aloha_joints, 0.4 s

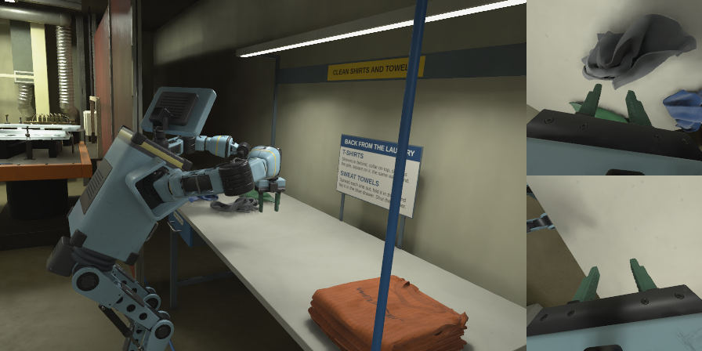R joints 151 63 -109 109 -75 94 -36, 468 -345 993, 1 0 -100, 98 -17 1, 55. L joints 137 28 -111 66 -81 82 78, 667 254 940, 13 11 -99, -67 74 0, 44. Torso joints 359. Base. Camera -255 -1517 1404, 50 84 -20, 87 -50 6
[2.388, 0.480, -1.936, 1.145, -1.415, 1.432, 1.356, 0.40, 2.638, 1.107, -1.894, 1.905, -1.306, 1.642, -0.627, 0.50, 0.359, 0.000, 0.000, 0.000]

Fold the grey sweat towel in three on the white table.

[2.344, 0.471, -1.940, 1.098, -1.430, 1.402, 1.287, 0.36, 2.638, 1.107, -1.894, 1.904, -1.306, 1.642, -0.627, 0.50, 0.359, 0.000, 0.000, 0.000]
